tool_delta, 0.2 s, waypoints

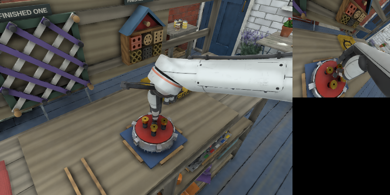R 49 483 508, -1 100 1, 9 0 100, 15, tips 21 47 176, 34 84 178, 8 83 177, -15 61 80, -31 60 72. Base. Camera 614, 2 63 78, 100 -3 0

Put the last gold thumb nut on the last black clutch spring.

R500500503500498512486t502519494i498491497m500490496r500500500l501500500 B500500500
